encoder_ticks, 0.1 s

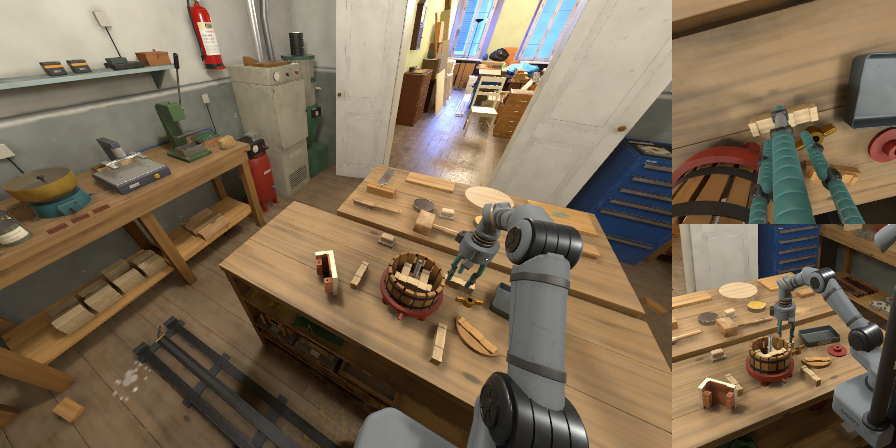R joints 9 -18 50 72 -18 67 -38, 673 46 62, 1 0 -100, 48 -88 0, 56. Torso joints 769. Base. Camera 14 209 761, 66 36 -66, 48 -88 0
2151,1846,2622,2866,1842,2809,1613,56,769,0,0,2048

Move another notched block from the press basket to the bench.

2131,1871,2568,2828,1803,2921,1662,56,769,0,0,2048
